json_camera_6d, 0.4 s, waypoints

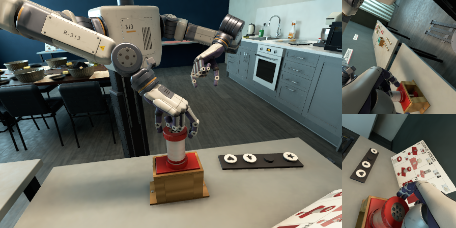R 12 46 500, 6 88 47, 96 8 -27, 75, tips 15 1 124, 24 91 125, 7 92 125, -10 40 66, -21 39 59. L 129 -114 664, 6 100 1, 100 -6 0, 39, tips 15 -10 124, 15 -84 125, 6 -44 74, -10 -40 66, -22 -39 60. Base. Camera 509, -6 -89 -46
{"right": {"position": [0.012, 0.046, 0.500], "rotation": [0.277, -0.463, 0.842, 0.959, 0.077, -0.273], "gripper": 0.075, "thumb": [0.015, 0.001, 0.124], "index": [0.024, 0.091, 0.125], "middle": [0.007, 0.092, 0.125], "ring": [-0.010, 0.040, 0.066], "little": [-0.021, 0.039, 0.059]}, "left": {"position": [0.129, -0.114, 0.664], "rotation": [0.002, -0.008, 1.000, 0.998, -0.065, -0.002], "gripper": 0.039, "thumb": [0.015, -0.010, 0.124], "index": [0.015, -0.084, 0.125], "middle": [0.006, -0.044, 0.074], "ring": [-0.010, -0.040, 0.066], "little": [-0.022, -0.039, 0.060]}, "base": [0.000, 0.000, 0.000]}

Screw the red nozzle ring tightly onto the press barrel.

{"right": {"position": [0.012, 0.047, 0.499], "rotation": [-0.139, -0.454, 0.880, 0.988, -0.119, 0.095], "gripper": 0.075, "thumb": [0.015, 0.001, 0.124], "index": [0.024, 0.091, 0.125], "middle": [0.007, 0.093, 0.125], "ring": [-0.010, 0.041, 0.066], "little": [-0.021, 0.039, 0.059]}, "left": {"position": [0.128, -0.115, 0.664], "rotation": [0.002, -0.008, 1.000, 0.998, -0.065, -0.003], "gripper": 0.039, "thumb": [0.015, -0.009, 0.124], "index": [0.015, -0.084, 0.125], "middle": [0.006, -0.044, 0.074], "ring": [-0.010, -0.040, 0.066], "little": [-0.021, -0.039, 0.059]}, "base": [0.000, 0.000, 0.000]}
